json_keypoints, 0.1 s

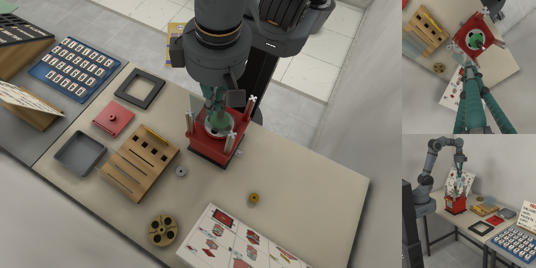R 523 82 337, 0 0 -100, -100 1 0, 7. Base. Camera 755 191 754, -35 -21 -91, -50 86 -1
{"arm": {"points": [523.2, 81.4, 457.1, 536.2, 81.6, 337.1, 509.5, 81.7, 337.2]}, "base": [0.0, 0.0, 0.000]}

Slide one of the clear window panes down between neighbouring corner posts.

{"arm": {"points": [523.7, 82.6, 419.4, 533.6, 82.6, 299.4, 513.6, 82.7, 299.4]}}
